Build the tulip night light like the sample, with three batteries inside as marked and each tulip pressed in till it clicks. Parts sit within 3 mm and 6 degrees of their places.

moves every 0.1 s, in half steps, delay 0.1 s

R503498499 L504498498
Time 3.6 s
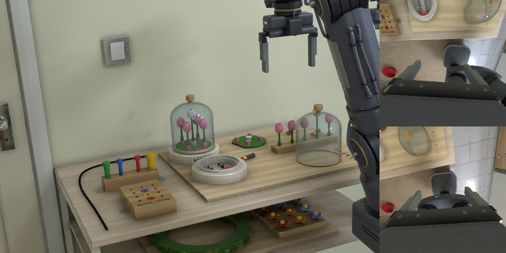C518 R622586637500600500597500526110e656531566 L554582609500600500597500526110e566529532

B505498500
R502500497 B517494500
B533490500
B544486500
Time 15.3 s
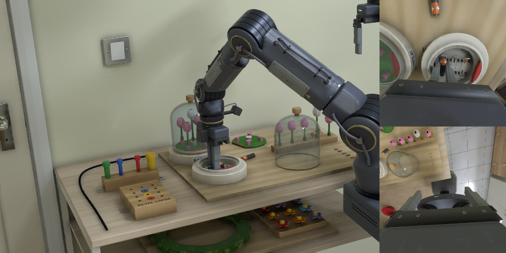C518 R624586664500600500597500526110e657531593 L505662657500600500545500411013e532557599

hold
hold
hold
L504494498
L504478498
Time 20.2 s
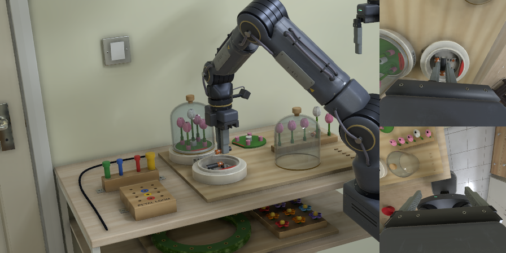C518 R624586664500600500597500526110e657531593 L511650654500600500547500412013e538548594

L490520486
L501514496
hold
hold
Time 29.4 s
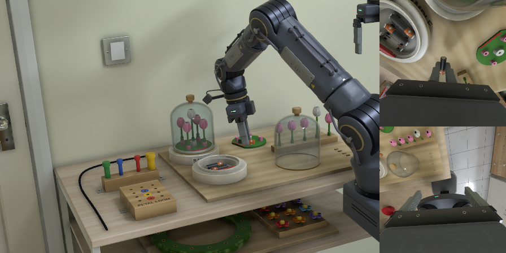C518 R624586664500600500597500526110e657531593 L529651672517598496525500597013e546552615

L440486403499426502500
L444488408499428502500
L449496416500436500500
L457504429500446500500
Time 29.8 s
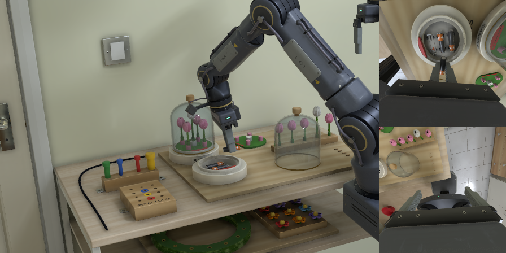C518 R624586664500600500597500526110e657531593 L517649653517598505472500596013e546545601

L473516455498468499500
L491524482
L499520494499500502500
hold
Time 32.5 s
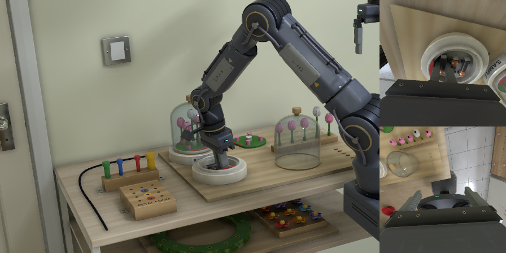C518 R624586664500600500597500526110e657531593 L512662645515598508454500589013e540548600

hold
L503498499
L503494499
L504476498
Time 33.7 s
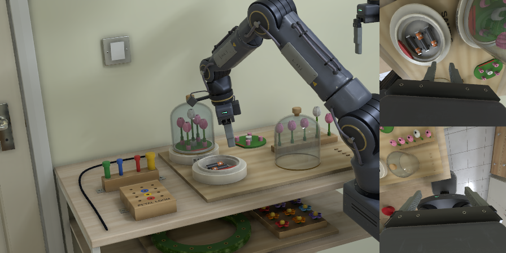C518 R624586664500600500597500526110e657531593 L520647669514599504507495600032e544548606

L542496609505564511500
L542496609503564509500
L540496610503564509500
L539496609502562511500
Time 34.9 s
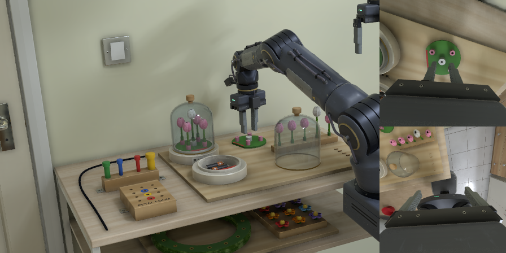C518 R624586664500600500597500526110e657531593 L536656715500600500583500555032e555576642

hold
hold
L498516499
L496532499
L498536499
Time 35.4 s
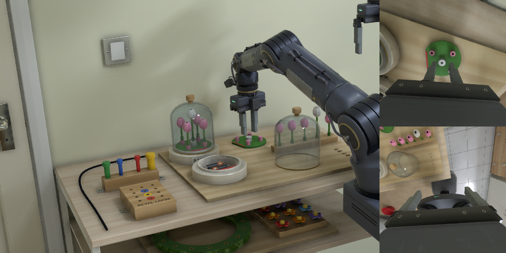C518 R624586664500600500597500526110e657531593 L536658715500600500583500555032e555577642

L501528498
L502516497
hold
hold
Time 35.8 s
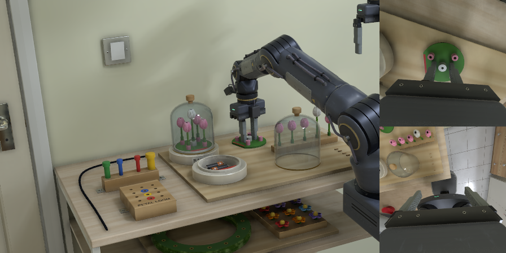C518 R624586664500600500597500526110e657531593 L535663715500600500583500555032e554580643

L501498498500500500468
hold
hold
hold
hold
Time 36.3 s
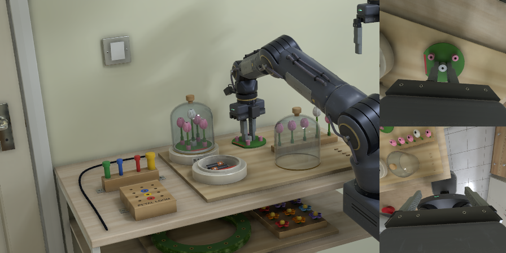C518 R624586664500600500597500526110e657531593 L535663715500600500583500555019e554580643

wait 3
L502476497500496500500
L501456488500486500500
L493454454500468500500
L484466414497450501500
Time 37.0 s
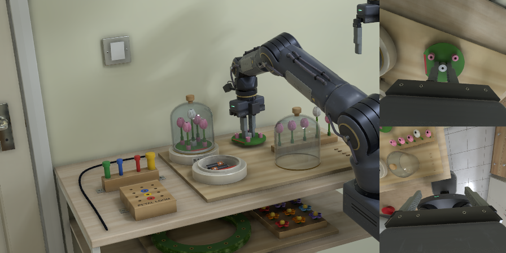C518 R624586664500600500597500526110e657531593 L535659714500600500581500559019e554577642

L480474392496440499500
L479476383494434498500e481424426
L479480383494434498500
L477480382496434499500
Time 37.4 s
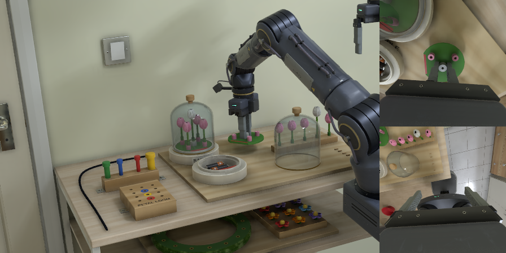C518 R624586664500600500597500526110e657531593 L531654694501600498551501586019e550560628

L472480386494434501500
L461480391493436500500
L447480398493436500500
L437480405494436501500
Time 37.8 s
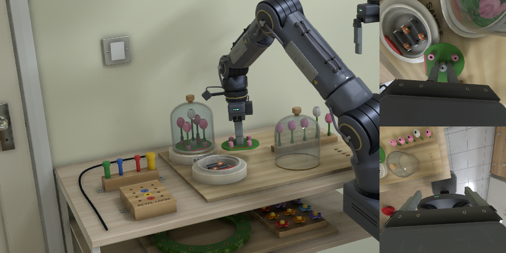C518 R624586664500600500597500526110e657531593 L524650670503600495505505600019e550548613

L440484422493444503500
L447490436495454504500
L465504459496472502500
L484518477500488500500
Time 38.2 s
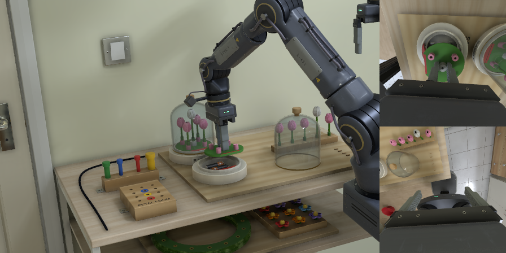C518 R624586664500600500597500526110e657531593 L511647653504600493464508593019e548545606

hold
L501504498
L503498499
hold
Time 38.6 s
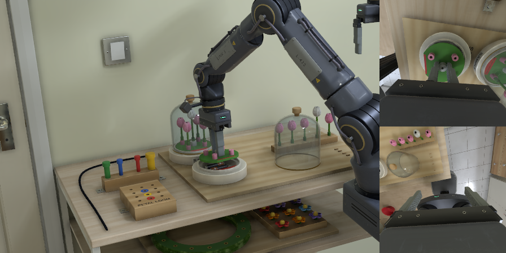C518 R624586664500600500597500526110e657531593 L509650651505600493459509591019e547545606

hold
L503508499
L503516499
L503518499
L500510500
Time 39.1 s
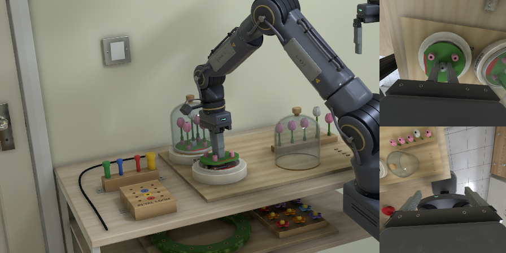C518 R624586664500600500597500526110e657531593 L509652651505600493459509591019e547546607

L501506503502498501500
L499504504503498502500
L502506501505500503500
L502506501509500504500
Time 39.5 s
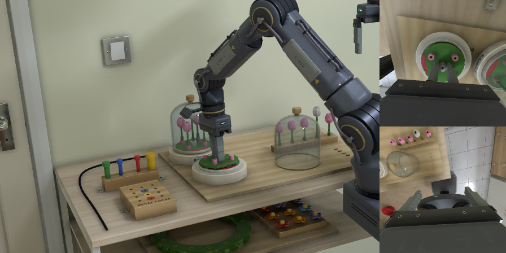C518 R624586664500600500597500526110e657531593 L508654651504600494458508591019e546547607

L503508499511500505500
L503508499509500504500
hold
hold
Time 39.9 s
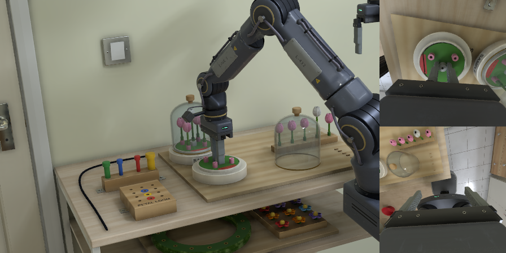C518 R624586664500600500597500526110e657531593 L508656651501600501458500591019e546546605

L503500499
L503498499500500500513
hold
hold
hold
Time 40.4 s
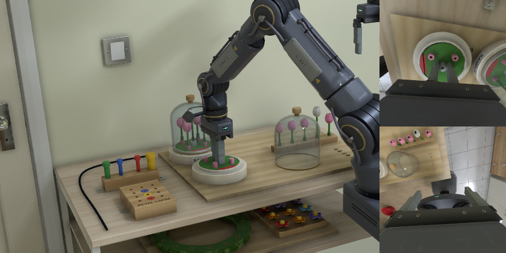C518 R624586664500600500597500526110e657531593 L508656651501600501458500591020e546546605

L501498498
hold
L501494498
L504474501500504500500
L511454505502512501503
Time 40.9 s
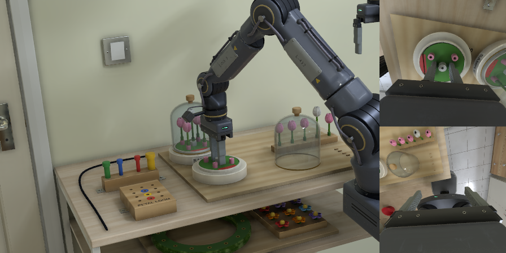C518 R624586664500600500597500526110e657531593 L508655651501600500458500591032e546546605

L541450528502526501500
L572458554500542500500
L592468571500552500500
L597472574499554502500
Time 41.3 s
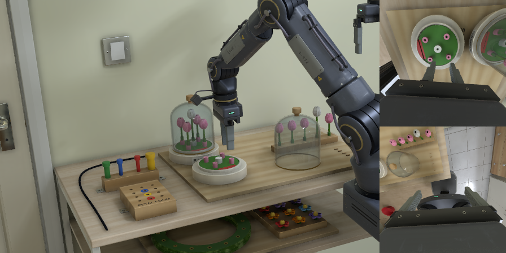C518 R624586664500600500597500526110e657531593 L518646659501600501480499598035e550542603

L600472576499554502500
L599472575500552500500e518506530
L600472574500554500500
L594472572500552500500
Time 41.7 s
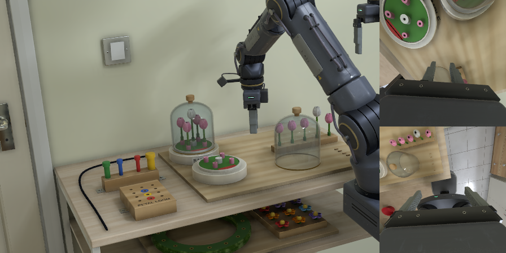C518 R624586664500600500597500526110e657531593 L539641675500600500519500598035e556542609

L588476566500548500500
L575484557500540500500
L548500536500524500500
L526516518500512500500
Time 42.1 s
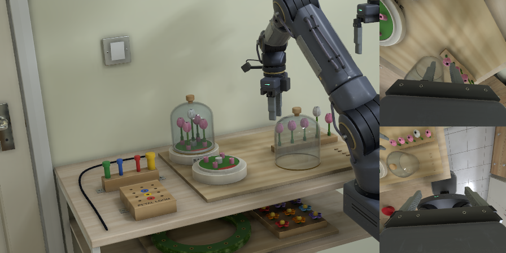C518 R624586664500600500597500526110e657531593 L556637689500600500550500587035e560544617

L511516505
hold
hold
hold
hold
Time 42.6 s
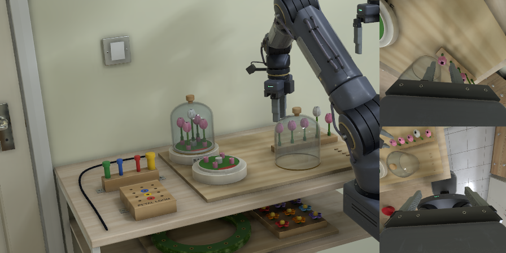C518 R624586664500600500597500526110e657531593 L558639690500600500552500585035e561546620

L499518497
L499536497
L499540497
L500532500
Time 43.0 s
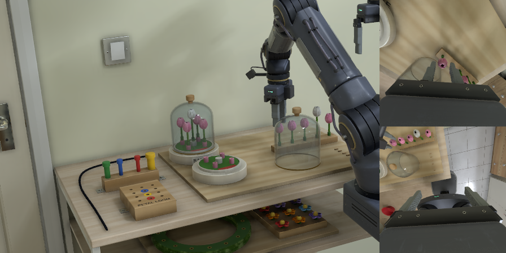C518 R624586664500600500597500526110e657531593 L557644690500600500552500585035e561547621

L501518498
hold
hold
L501498498500500500482
L501498498
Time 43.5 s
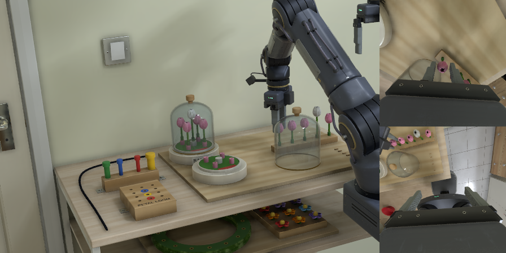C518 R624586664500600500597500526110e657531593 L557648690500600500552500585035e560548623

hold
hold
hold
hold
hold
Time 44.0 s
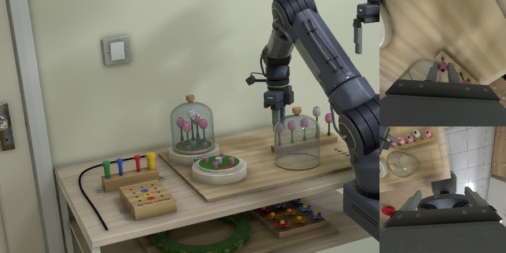C518 R624586664500600500597500526110e657531593 L557648690500600500552500585023e560548623

hold
hold
L499474497
L492454490
L468456466
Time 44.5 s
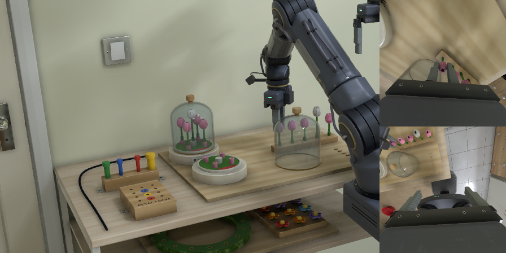C518 R624586664500600500597500526110e657531593 L557646690500600499552500585021e560548622

L440472439
L423480425
L420482423
L421484424
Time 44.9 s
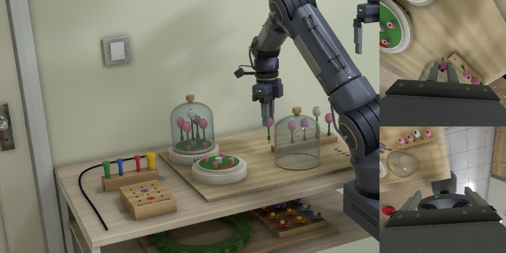C518 R624586664500600500597500526110e657531593 L546639680500600500552500585021e557542612

L421486424
L424486423
L422484422
L421482424
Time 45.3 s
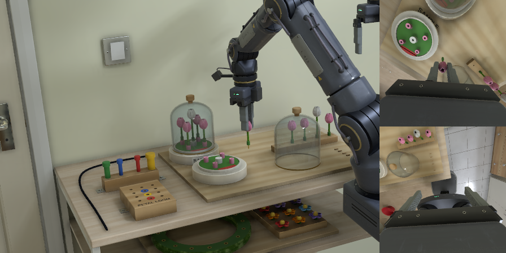C518 R624586664500600500597500526110e657531593 L529636664500600500552500585021e553539600

L423484425
L428486428
L438490438
L458502459
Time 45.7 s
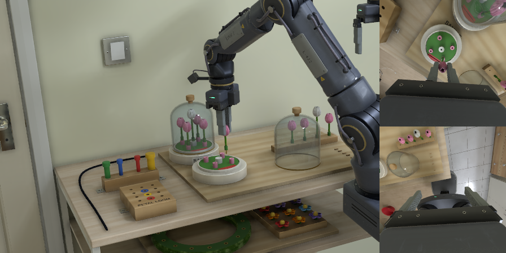C518 R624586664500600500597500526110e657531593 L512633648500600500552500585021e551538591

L475512476
L492512490
L501504496
hold
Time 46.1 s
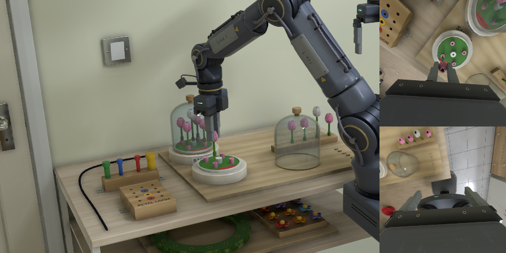C518 R624586664500600500597500526110e657531593 L506635642500600499552500585021e550538590

hold
hold
L503500499
L500504500
L500508500
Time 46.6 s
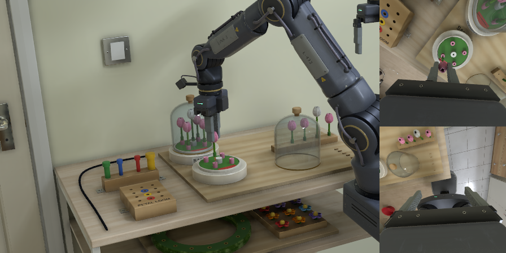C518 R624586664500600500597500526110e657531593 L506635642500600499552500585021e550538590

L501508498
L503508499
L503508499
L501508498
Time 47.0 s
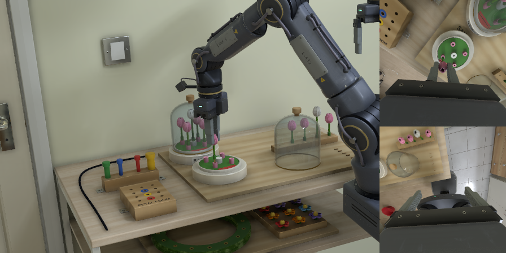C518 R624586664500600500597500526110e657531593 L505637642500600499552501585021e549539591

L502508497
L504508498
L503508499
L503508499
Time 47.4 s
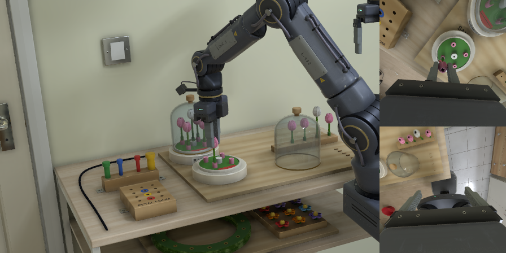C518 R624586664500600500597500526110e657531593 L505640642500600499552500585022e548539591

L503512499500500500505
hold
L503512499500500500505
hold
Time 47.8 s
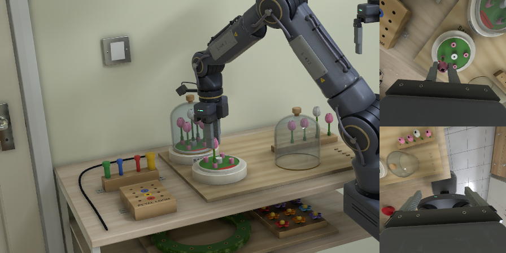C518 R624586664500600500597500526110e657531593 L505640642500600500552500586025e548540592

L501498498
hold
L503498499500500500505
hold
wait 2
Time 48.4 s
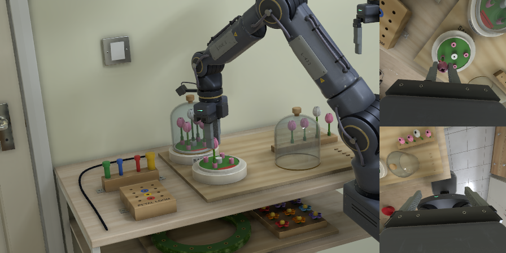C518 R624586664500600500597500526110e657531593 L505640642500600499552501586025e548540591

L502500501500500500510
L503500499500500500509
L501496498
L502478497
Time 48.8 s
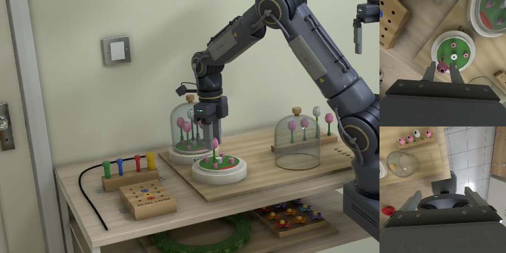C518 R624586664500600500597500526110e657531593 L505640642500600499552500586035e548540592

L503458499
L518442512
L538442529
L560458546
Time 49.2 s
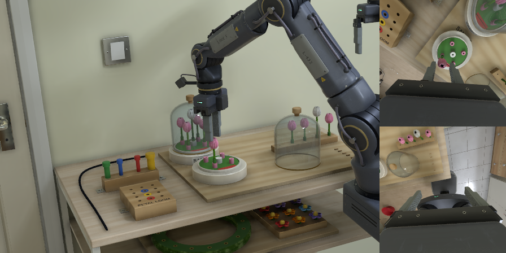C518 R624586664500600500597500526110e657531593 L506633643500600499552500586034e550538590

L574484558
L583500567
L584504568
L587504567
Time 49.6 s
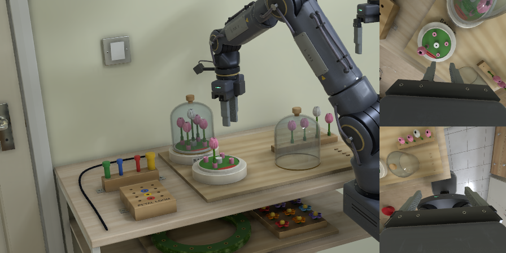C518 R624586664500600500597500526110e657531593 L520628655500600499552501586034e554536592

L586504566
L583502567
L583502567
L584502565502500501500
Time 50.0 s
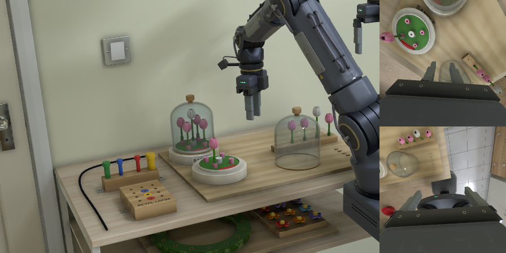C518 R624586664500600500597500526110e657531593 L538629670500600499552501586034e556538601

L587504567
L584504568
L581504566
L572516557
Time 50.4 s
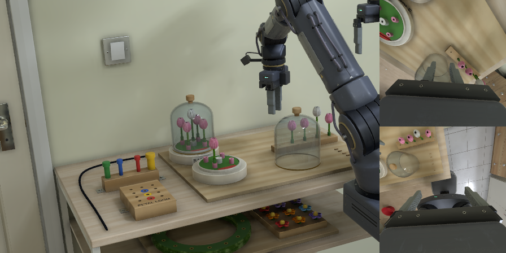C518 R624586664500600500597500526110e657531593 L555630684500600500552501586034e561540612

L557534544
L535540527
L516534511
L504520501
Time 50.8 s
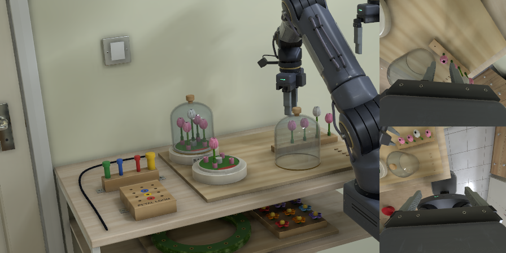C518 R624586664500600500597500526110e657531593 L567636694500600499552501586034e566545623

hold
hold
L501498498
hold
hold
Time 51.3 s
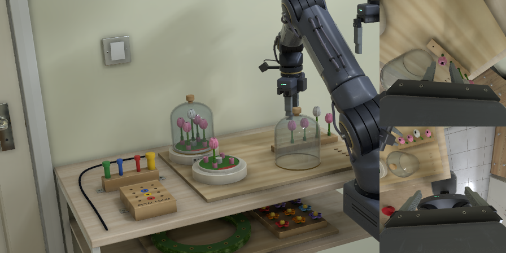C518 R624586664500600500597500526110e657531593 L568639694500600500552500586034e566546624

hold
L501518498
L500536500
L500540500
L501532498
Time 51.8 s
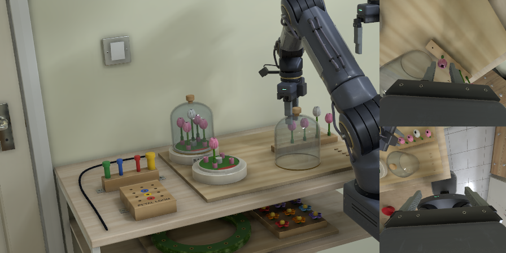C518 R624586664500600500597500526110e657531593 L567644694500600500552500586034e566547625

L502518497
hold
hold
L501498498500500500483
hold
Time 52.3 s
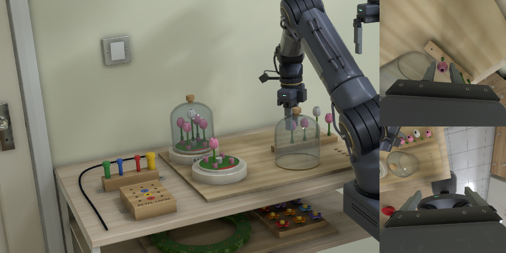C518 R624586664500600500597500526110e657531593 L568648694500600500552500586034e566549627

hold
hold
hold
hold
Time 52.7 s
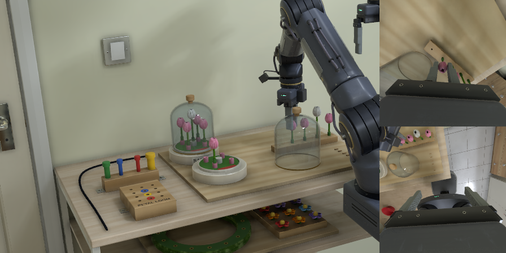C518 R624586664500600500597500526110e657531593 L567648694500600500552500586022e566549627

hold
L499476497
L493456493
L464456475e478482465
L430472457
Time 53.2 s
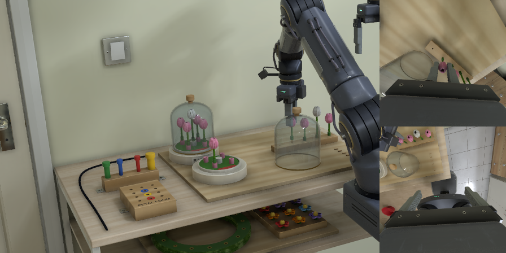C518 R624586664500600500597500526110e657531593 L567643694500600500552500586021e565547625

L411482446
L409486445
L409486445
L410486443
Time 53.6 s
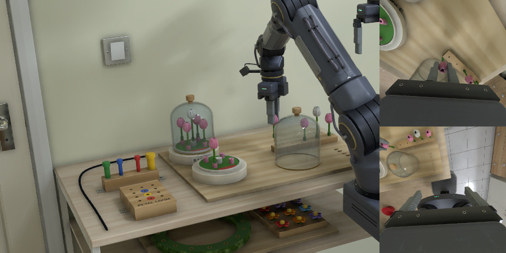C518 R624586664500600500597500526110e657531593 L550639684500600500552500586021e558544615

L410486443
L409486445
L411486446
L409486445
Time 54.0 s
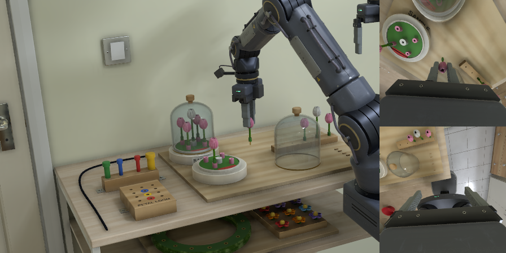C518 R624586664500600500597500526110e657531593 L531637673500600500552500586021e553542606

L410486443
L414486445
L420488450
L429492456
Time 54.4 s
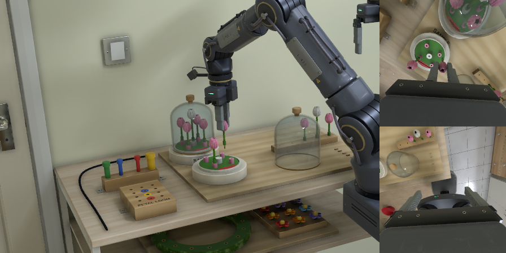C518 R624586664500600500597500526110e657531593 L511634661500600500552500586021e548542600

L451504469
L474514482
L492512494
hold
